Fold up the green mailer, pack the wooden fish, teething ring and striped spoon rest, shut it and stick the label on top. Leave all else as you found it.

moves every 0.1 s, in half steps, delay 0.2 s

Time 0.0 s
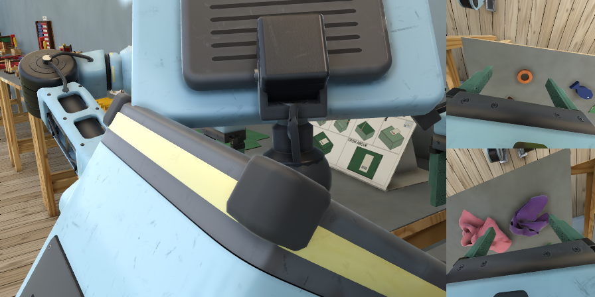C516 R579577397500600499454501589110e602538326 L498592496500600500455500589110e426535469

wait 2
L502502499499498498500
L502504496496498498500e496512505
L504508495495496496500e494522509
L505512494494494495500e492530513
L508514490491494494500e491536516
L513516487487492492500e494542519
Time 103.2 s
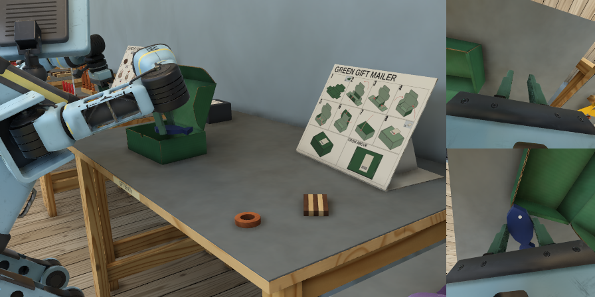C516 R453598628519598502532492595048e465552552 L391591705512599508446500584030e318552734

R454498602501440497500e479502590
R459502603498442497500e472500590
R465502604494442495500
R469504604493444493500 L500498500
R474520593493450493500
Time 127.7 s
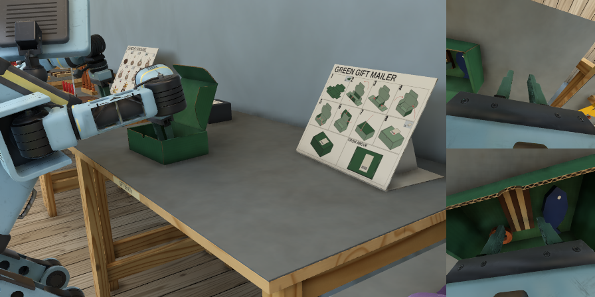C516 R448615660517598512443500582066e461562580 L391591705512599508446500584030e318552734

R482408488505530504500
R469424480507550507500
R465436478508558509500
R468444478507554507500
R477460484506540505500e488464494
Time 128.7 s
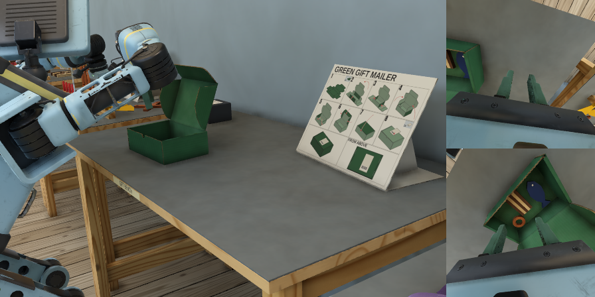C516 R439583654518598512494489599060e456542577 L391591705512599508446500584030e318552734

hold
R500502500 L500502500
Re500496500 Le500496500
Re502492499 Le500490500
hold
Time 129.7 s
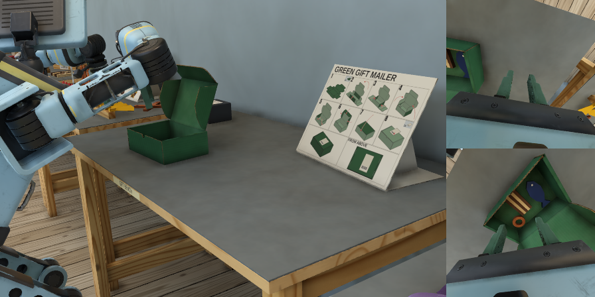C516 R439583654518598512494489599060e456539576 L392591705512599508446500584030e317548734

Re501480497 L500504500e497474499
Re500478500 Le497474499
Re500478500 L500500500e499472498
Re499476498 Le499472498
Re499480498 Le500474500
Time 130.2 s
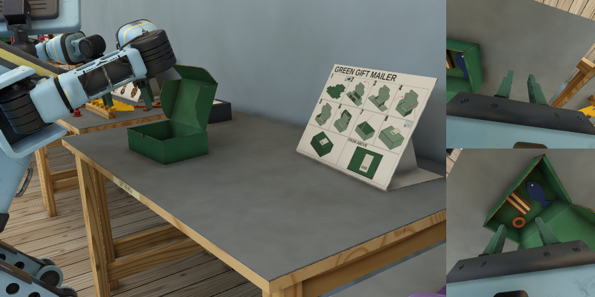C516 R439583654518598512494489599060e456533575 L391591705512599508446500584030e317541734

Re500478500 L503500501e502474499
Re497476499 Le502472499
R500500500e497478499 Le501474497
R500500500e497482499 Le499478498
Re498484501 L500498500e499480498
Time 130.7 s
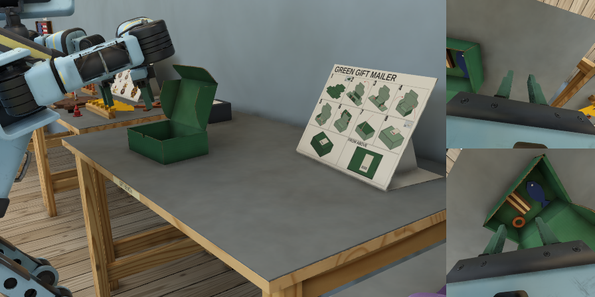C516 R439583654518598512494489599060e456527575 L392591705512599508446500584030e316533734

Le503482498
R501498502
L500500500
Le497490499
hold
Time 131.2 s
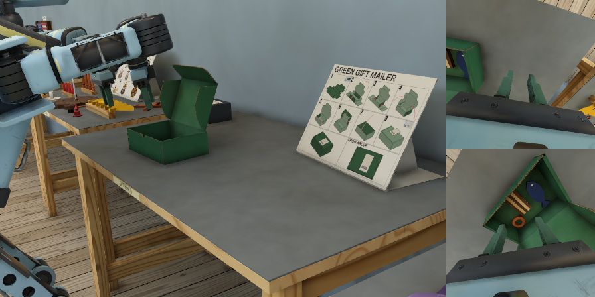C516 R439583654518598512494489599060e456523575 L392591705512599508446500584030e317529733

hold
hold
hold
R502496499500502500500 L502498499500500500470
R507490500503508501500 L509500492493500497500
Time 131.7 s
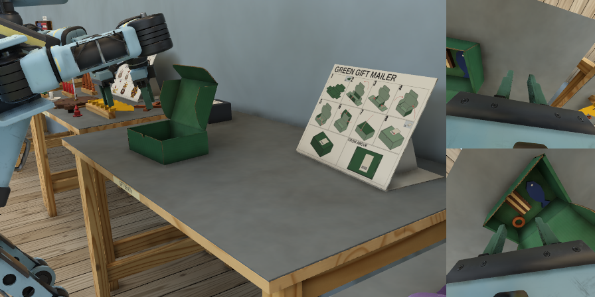C516 R439583654518598512494489599060e455523575 L392591705512599508446500584030e317528733

R515478504507516500500 L523502484487500495500
R529458507516530499500 L545504469476500490500
R542442508523542499500 L564506456464500486500
R552432508526552499500 L577508447456502482500
R556428510527556501500 L584508442452502480500
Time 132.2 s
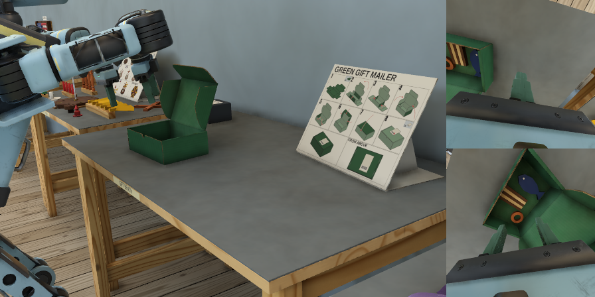C516 R443576655521596517511481597060e456521573 L399592700517598494446514583000e319529733

R557424512529556500500 L587506440449502479500e541536496
R556426510528556498500 L584508445452500480500
R553430510526554499500e492470491 L562526460465500485500
R547436509523548499500e489468495 L536546475479500490500
R535452505518536498500 L516544489489500495500
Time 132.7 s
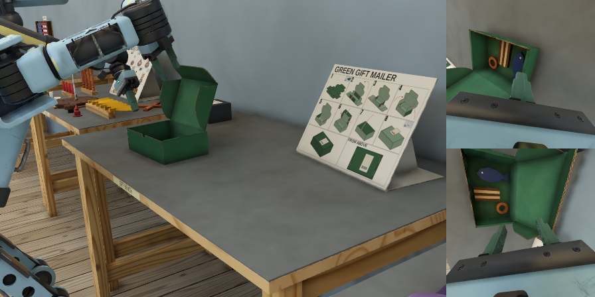C516 R458557657533590527556458571060e456514568 L421594686533583455452556568000e329539732

R521470502512522499500 L505532497496500498500
R511488502506510501500 L500516500
R503496501
L500500500
hold
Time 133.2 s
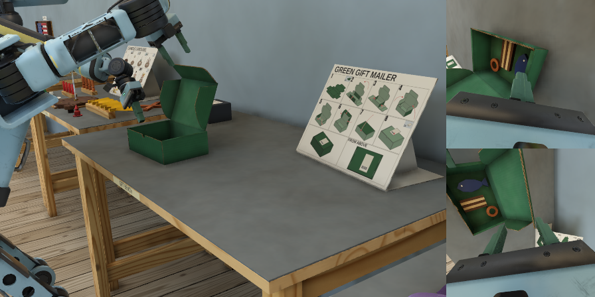C516 R466548659540587529571451550060e454509567 L424603684536579450454562564000e332546731

hold
hold
R506498513501500497500 L499510503
R515498529 L499522506
R526498555502500496500 L499526506
R537496579504500495500 L499522503
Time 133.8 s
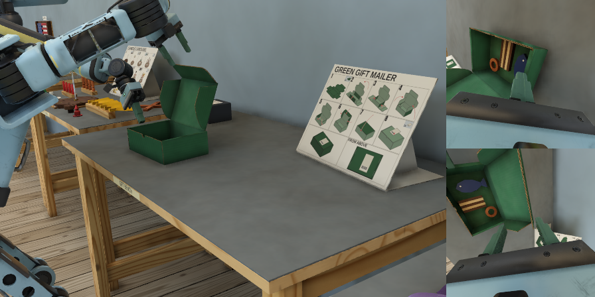C516 R466547660541586529570450550060e454509568 L424604684536579450454561564000e332546731

R542500590504500495500 L499524503
R547508594504500495500 L499528503
R548526584 L499530503
R544544567
R534542547
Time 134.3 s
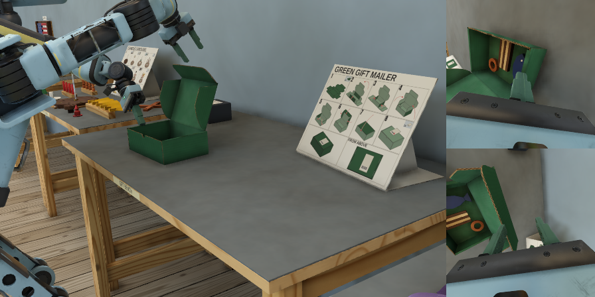C516 R476548681544584531568446549060e447513587 L424606684537578449455563564000e332548731

R524530527
R513516513
hold
hold
R502502503
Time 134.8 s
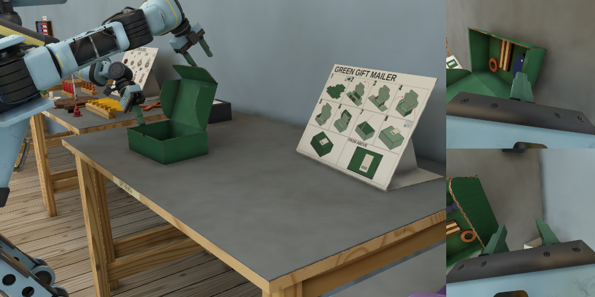C516 R482555690545584531568445549060e440520598 L424606684537577449456563564000e332549731

hold
hold
R505504504
R506504505
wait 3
R493508497496500505500
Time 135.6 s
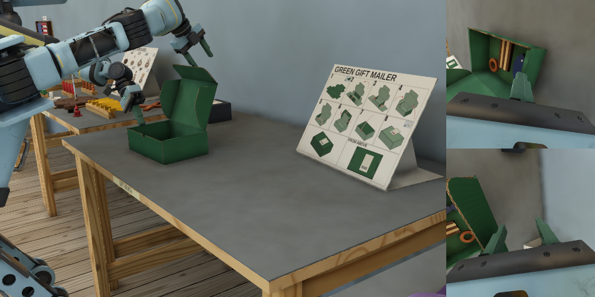C516 R483556690545584531568445549060e440520599 L424606684537577449456563563000e332549731

R480512489492500513500
R464516476485500520500
R448520463481500525500
R432520450480500528500
R423522444482500527500
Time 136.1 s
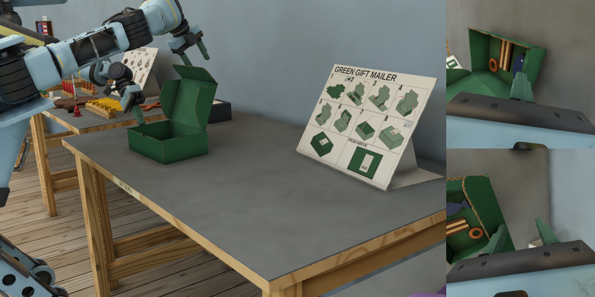C516 R478558687538589526572454552060e440520599 L424606684537577449456563563000e332549731

R423530444489500515500
R428540448
R433550452
R441558456
R450566462497500502500e521516471
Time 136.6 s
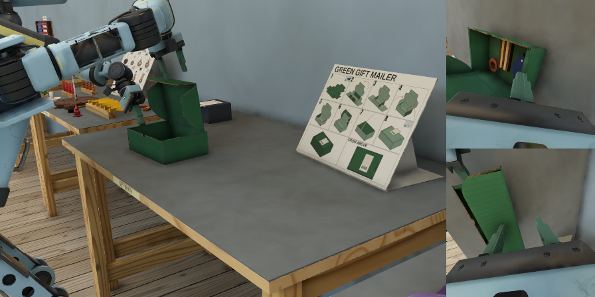C516 R458564672522596516578473556060e448520588 L424606684537577449456563563000e332549731

R456570467498500504500
R469576475496500505500
R479578483495500506500
R489572491495500506500
R495564496496500508500
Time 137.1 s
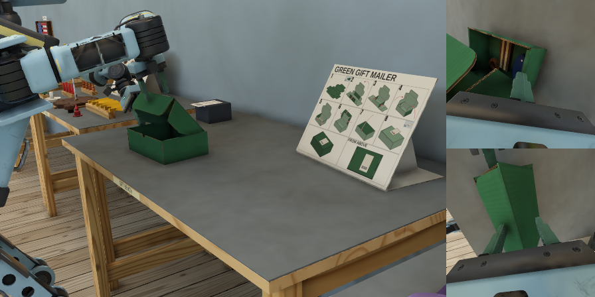C516 R443580662520597514579475556060e454525580 L424606684537578449456563564000e332549731

R496564498494500509500
R492574496491500508500
R496558498496500505500
R495546496498500504500 L499526506
R491542494494500509500 L496518508
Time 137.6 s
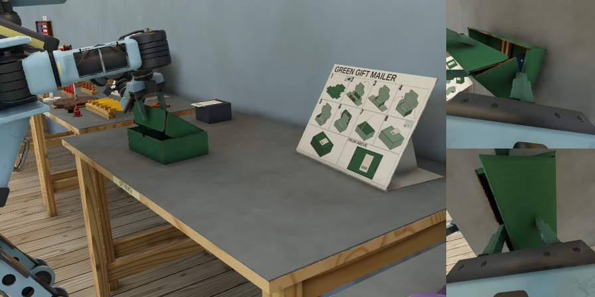C516 R440595660515598510580482557061e455533581 L424606684537578449455563564000e332549731

R490536492490500517500 L490506517
R490534492484500523500 L478486535
R491534494482500527500 L473460543
R494534495483500524500 L474462537e462474509
R496530498486500519500 L483478524e479482505
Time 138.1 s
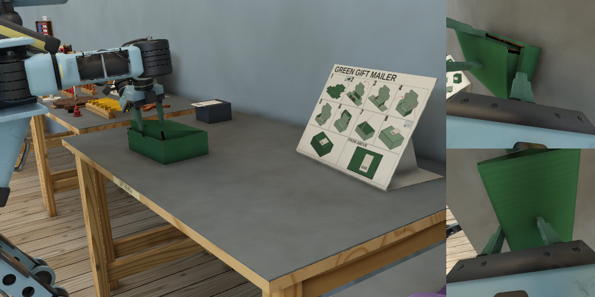C516 R437602658507600505581492558065e455538582 L421605688536579450454562564000e329548732

R499522498 L494490512
L499496506
hold
R500512500
hold
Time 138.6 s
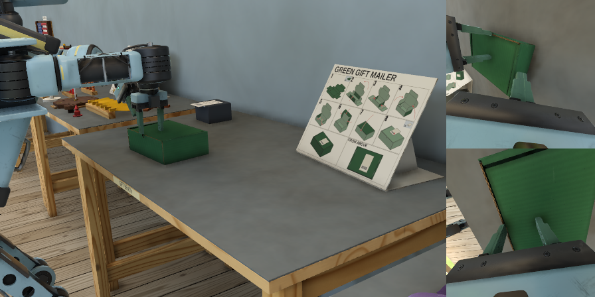C516 R436606657496600497581505558060e454542584 L417599694536579450454561564000e323544733

hold
hold
L503504501
hold
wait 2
R500502500 L504502509508504497534
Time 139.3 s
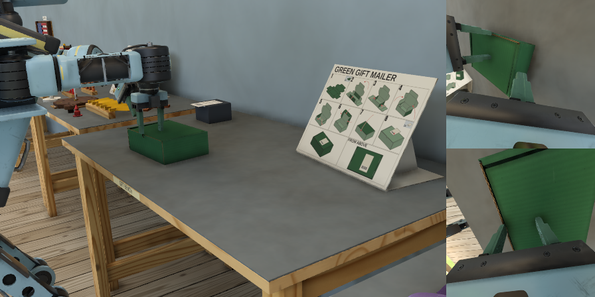C516 R436606657496600497581505558060e454542584 L417599694536579450454561564000e324544733

R500488500 L510502522517510496500
R500464500 L522504539532520493500
R500446500 L530504555545528491500
R500452500e498466501 L536504563551532489500
R500468500e498476501 L538506569555532489500
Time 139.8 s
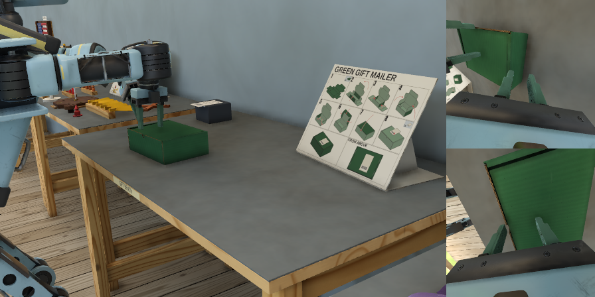C516 R436601657495600496581506558060e454540584 L421600700534585460465551579034e326543733

R500486500 L539504570555534489500
L539502570555534489500
L540502569557534488500e524486493
L540500569556534486500e524486493
L543498570554534487500e515492494
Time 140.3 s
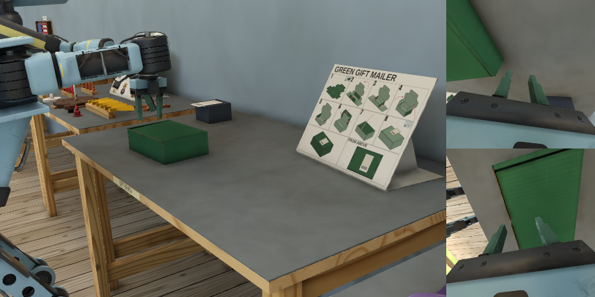C516 R436595657495600496581506558060e454535583 L431601719536593495498506600034e336539731

L542496568555532489500e515498494
L542498568557532488500e514502495
L544494567556534486500e509500496
L544496567556534486500
L542494565555534489500
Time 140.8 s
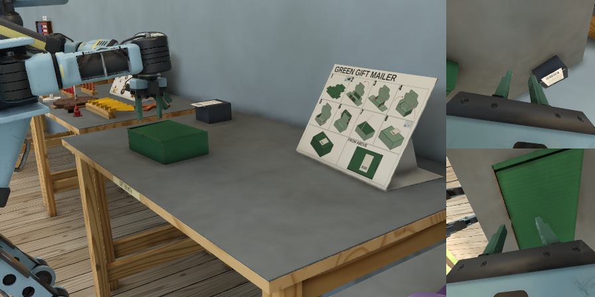C516 R436595657495600496581506558060e454535583 L442600738551581528527454585034e341537729

L541496564555534489500
L545496562554532487500
L548506559547528487500
L545518552538524491500
L534526535523514494500
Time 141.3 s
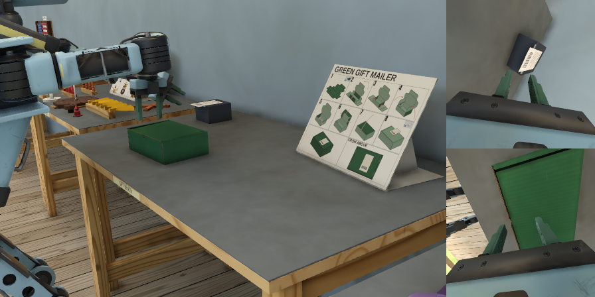C516 R436595657495600496581506558060e454535583 L454599755571556544541417539034e343541728

L522528519
L512518506
hold
hold
hold
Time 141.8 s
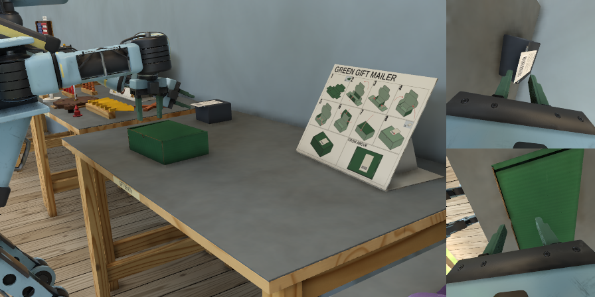C516 R436595657495600496581506558060e454535583 L461603762576547544541412523034e350549724

hold
R500500500
R499498498
R498498497 L498500501
R499500498
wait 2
L505504507
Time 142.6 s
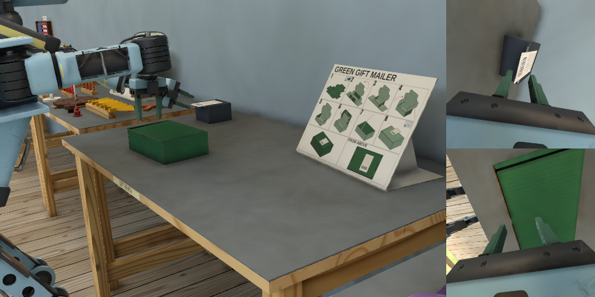C516 R436595656495600496581506558060e454535583 L461603762576547544541412524034e349549724

L511510512500500500496
L517516515
R500500500 L520518518
L519514514
L515510507498500501470
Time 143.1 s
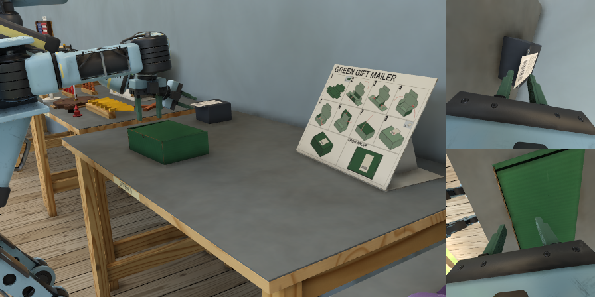C516 R436595656495600496581506558060e454535583 L464606764576547544541412523030e353551722

L508498504
L502488503500500500500
L498492501
hold
hold
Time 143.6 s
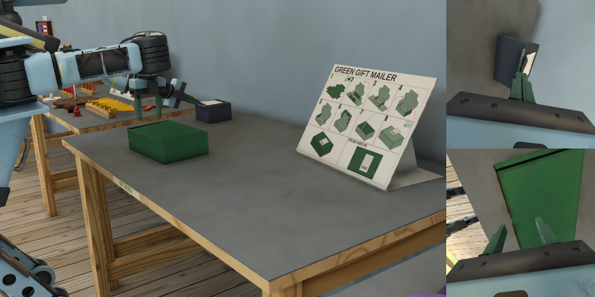C516 R436594656495600496581506558060e454535583 L467604766577546544540411523000e358551719

hold
R511500495500500500460 L497496499
R527500486500500500460 L497476499e499468506
R550498473501500497460 L497440499e492444510
R569498460502500496462 L497414495e489432512
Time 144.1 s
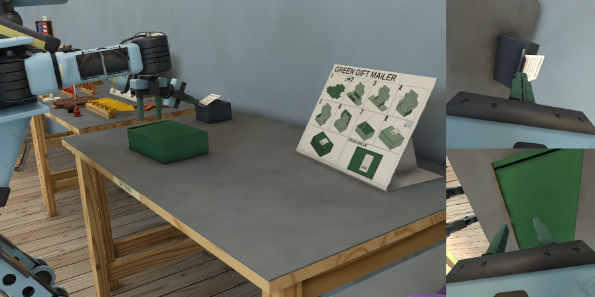C516 R437595656495600496581506558045e454535583 L467604766577547544540412523000e357550720

R584498452502502496500 L494406477e482426512
R590500451502502496500 L492416457499500503500
R591498449502500496500 L485444428498500504500
R589500449503500498500 L478478404497498507500
R584500452503500498500 L477494392496496505500
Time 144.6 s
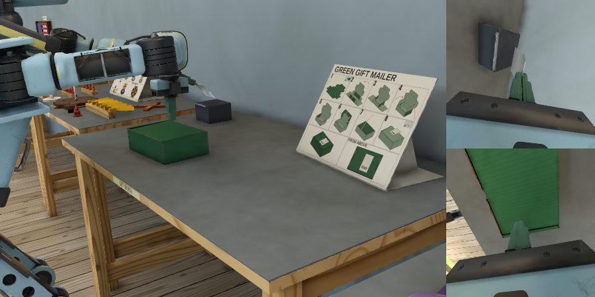C516 R458594644498600498582503558000e459535570 L465582760576548544541412524000e353533723

R577498457502500496500 L479496391496498505500
R556498469 L477500389496498505500e504480495
R535500481 L477500389496498505500
R516500491 L479502388496498505500
L479502388496498505500
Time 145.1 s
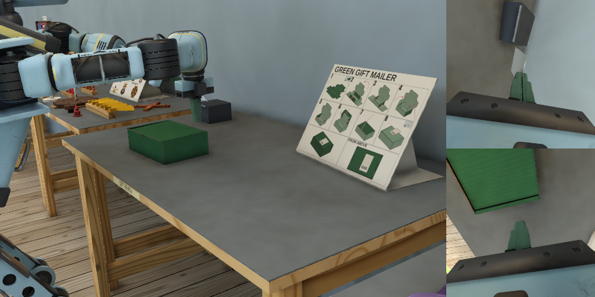C516 R477594633500600500581500558000e462536558 L458581730572553544545415528000e349527724

L477500389496498505500
L477500389496496505500e539486476
L477502389496496505500e546484468
L477500389496498505500e548486464
Re500496500 L477502389497498507500e549488459
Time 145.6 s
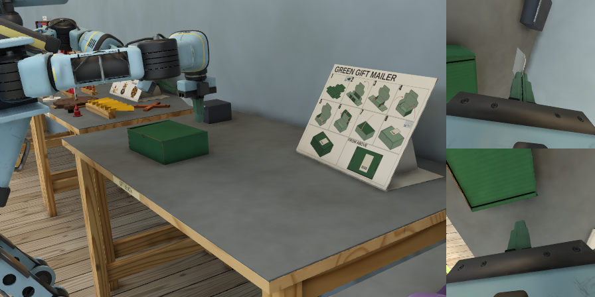C516 R478594632500600500582500558000e462536557 L452581700568558544548419532000e356524719

L476502390497498507500e552492455
L476500395496498505500e551496450
L479500403496498505500e548496450
L483504426496498505500e536500461
L490500454e522496473
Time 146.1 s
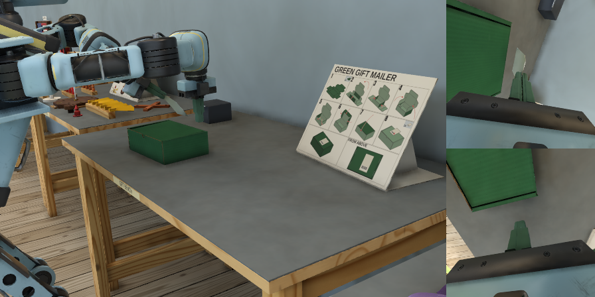C516 R478594632500600500582500558000e462535557 L446581671564563544552422536000e369521708

L495500479
hold
hold
hold
hold
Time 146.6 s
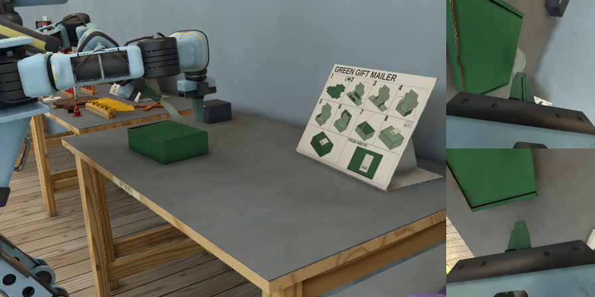C516 R478594632500600500582500558000e462535557 L444581662563564544553423537000e375521701

hold
L502514499
L504528499
L503538498
R498500501 L499540496500498500500
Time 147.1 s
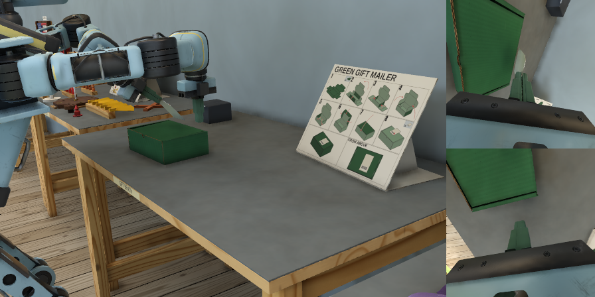C516 R478594632500600500582500558000e462535557 L444583662563564544553423537000e375521701

R492502510 L490540492
R480502524 L485532489
R462504543 L482530488
R445506562 L484532487
R435508571 L486534490
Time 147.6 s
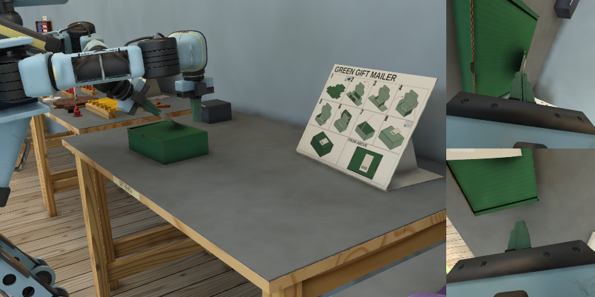C516 R475594636500600500582500558000e462535559 L442592660562564544552423537000e378528700

R431510576 L488534494e507516493
R431510576 L491532494e507512493
R432510574 L494526495
R439524556 L498514497
R451536534502500499500 L499504498
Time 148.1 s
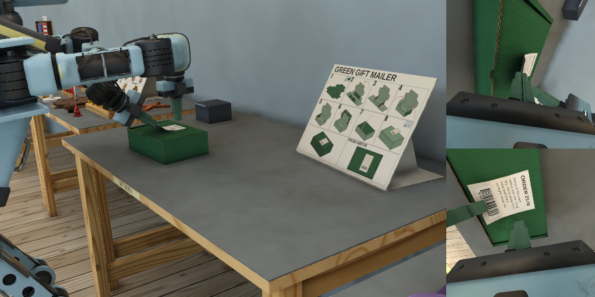C516 R458597656500600499582500558000e457537577 L439601658562564544553424537000e380533698

R468544510
R486540500
R505526504
R522514514
R535514522
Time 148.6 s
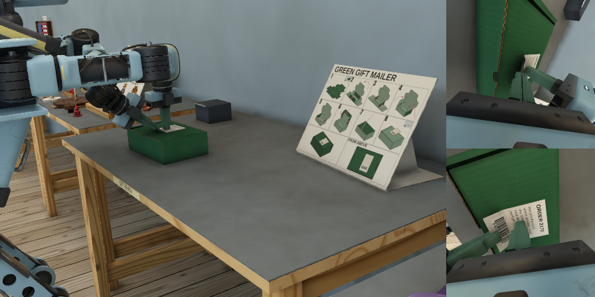C516 R448606662501600500582499558000e453542585 L439603658562565545553424537000e380534698

R544512528
R541516525
R534518518
R527518511
hold
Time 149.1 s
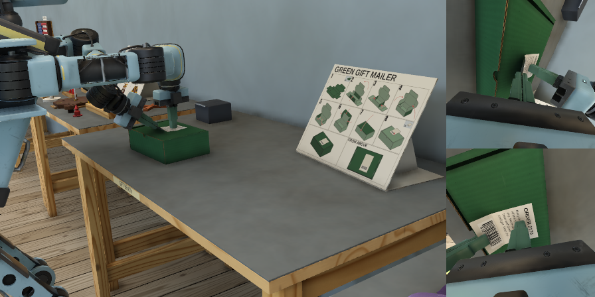C516 R454606667499600499581501558000e450543591 L440602659563563546551422537000e380534697

hold
hold
L490500490497502502514
L485500486
L473502478
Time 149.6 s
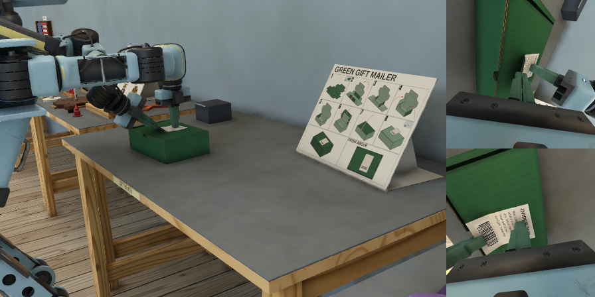C516 R455606668499600499581501558000e449543592 L440602659563563546551422536000e380534697

L475498481497500502486
L496488498498500501500
L525478519
L557486541
L573506549e492498510
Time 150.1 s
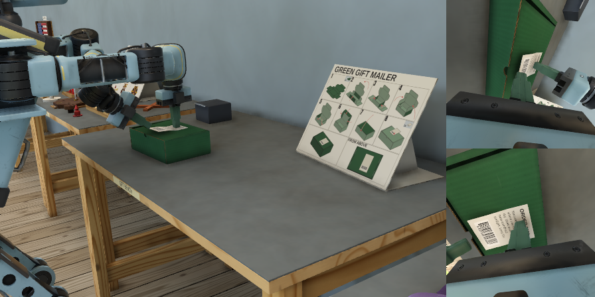C516 R456606668501600500582499558000e449543592 L436600656563564545552423537000e380534697

L552532537e498512504
L522546514
L494538495
L475522481
L461518471
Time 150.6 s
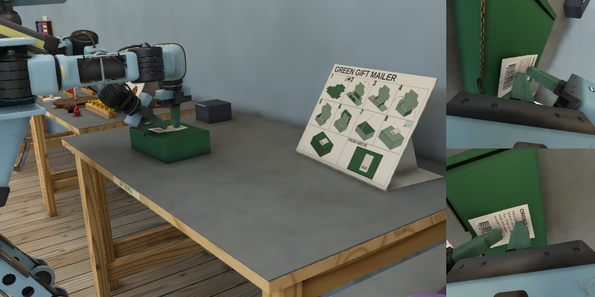C516 R456606668501600500582499558000e449543592 L447605664563564545552423537000e379536699

L456516467
L458516471
L466516475e505502494
L477516484
hold
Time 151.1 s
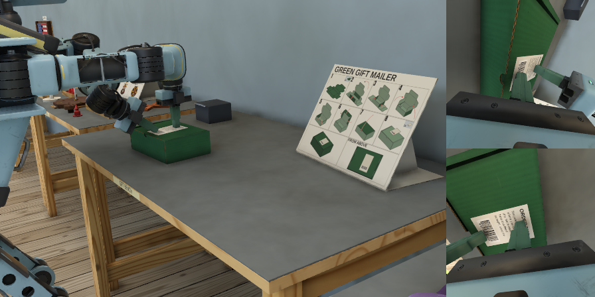C516 R456606668500600500582500558000e449543592 L439606658564562546550421536000e380538697

L490514492
hold
L491512494
L494502495
R510516500 L492486498496500505540
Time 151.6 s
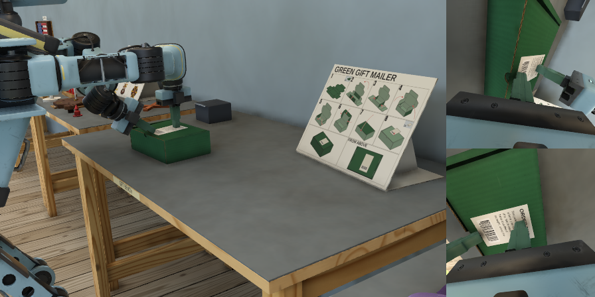C516 R456606668500600500582500558000e449543592 L437606657564562545551422536000e381537697

R507512500 L483466514497500502540
R506502498 L471454532498500501540
R507480495 L453460552501500502537e455460551
R506454488500500500540 L442470564e441464562
R509446460500500500540 L435476569500500500500e430470565
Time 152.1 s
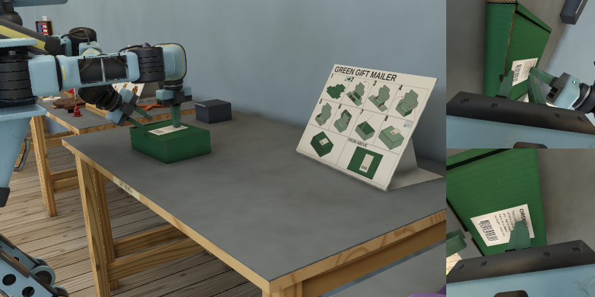C516 R457605668501600500582500558000e449543592 L432599661563564544552423537035e377533701

R515458427500500500540 L433478568e424474562
R521466410500500500530e543470407 L439476564
R522472405 L445480557
R520474406 L459486543
R519478404 L475494527
